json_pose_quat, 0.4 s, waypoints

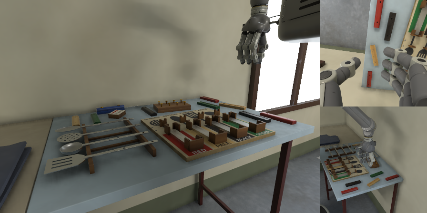R 639 -62 240, -1 0 -100, -50 87 0, 49, tips 0 -42 176, 30 30 178, 0 30 178, -30 30 178. Camera -166 371 248, 97 -2 -26, -3 -100 -2
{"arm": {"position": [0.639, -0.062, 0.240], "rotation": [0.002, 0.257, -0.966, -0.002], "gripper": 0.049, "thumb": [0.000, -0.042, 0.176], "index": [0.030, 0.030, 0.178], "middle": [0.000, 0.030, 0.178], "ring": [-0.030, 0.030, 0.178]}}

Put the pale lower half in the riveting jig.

{"arm": {"position": [0.678, -0.033, 0.222], "rotation": [0.001, 0.337, -0.942, 0.002], "gripper": 0.034, "thumb": [0.000, -0.032, 0.176], "index": [0.030, 0.028, 0.178], "middle": [0.000, 0.028, 0.178], "ring": [-0.030, 0.028, 0.178]}}
